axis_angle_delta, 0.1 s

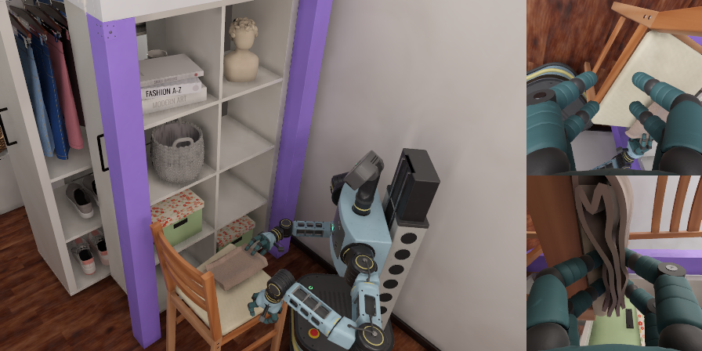R 438 -106 474, 70 71 -5, 4 3 100, 5, tips 18 -13 128, 19 8 130, -19 8 132, -19 -13 129. L 389 309 624, 19 -19 -96, 92 -32 24, 35, tips 18 26 131, 19 -25 131, -19 -25 131, -19 25 131. Camera 480 1270 1955, -3 -79 -61, -100 -2 9

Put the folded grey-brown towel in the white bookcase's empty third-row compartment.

right position: 0.5 0.5 2.2; rotation: -0.69 0.71 -0.12 2.1; gripper: 0.0; thumb: 0.0 1.5 -0.7; index: 0.0 -3.1 -2.1; middle: 0.0 -3.8 -2.7; ring: 0.0 2.9 -1.6
left position: 0.0 0.0 0.0; gripper: 3.5; thumb: 0.0 0.0 0.0; index: 0.0 0.0 0.0; middle: 0.0 0.0 0.0; ring: 0.0 0.0 0.0
